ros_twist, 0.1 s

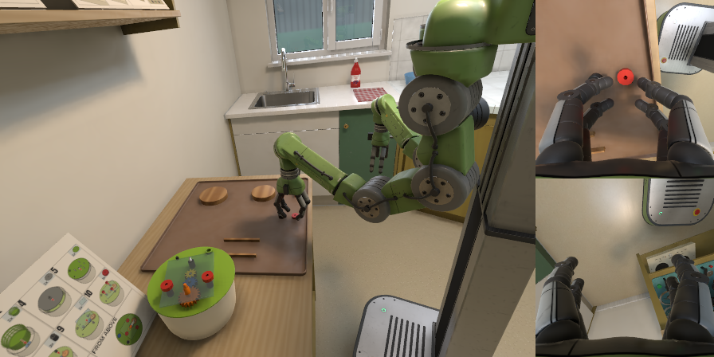R 251 -386 34, 0 0 -100, 0 100 0, 126, tips 18 -74 147, 18 74 147, -18 74 147, -18 -74 147. L 464 83 41, 0 1 -100, -100 -7 0, 33, tips 18 24 147, 18 -24 147, -18 -24 147, -18 24 147. Base. Camera 101 813 647, 45 -74 -49, -88 -46 -12

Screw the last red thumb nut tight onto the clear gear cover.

right_twist: {linear: {x: 0.000, y: 0.000, z: 0.000}, angular: {x: 0.00, y: 0.00, z: 0.00}}
right_gripper: {position: 0.126}
right_thumb: {thumb_x: 0.000, thumb_y: 0.000, thumb_z: 0.000}
right_index: {index_x: 0.000, index_y: 0.000, index_z: 0.000}
right_middle: {middle_x: 0.000, middle_y: 0.000, middle_z: 0.000}
right_ring: {ring_x: 0.000, ring_y: 0.000, ring_z: 0.000}
left_twist: {linear: {x: 0.001, y: 0.008, z: -0.071}, angular: {x: -0.06, y: 0.00, z: 0.08}}
left_gripper: {position: 0.032}
left_thumb: {thumb_x: 0.000, thumb_y: 0.000, thumb_z: 0.000}
left_index: {index_x: 0.000, index_y: 0.000, index_z: 0.000}
left_middle: {middle_x: 0.000, middle_y: 0.000, middle_z: 0.000}
left_ring: {ring_x: 0.000, ring_y: 0.000, ring_z: 0.000}
cmd_vel: {linear: {x: 0.000, y: 0.000}, angular: {z: 0.00}}
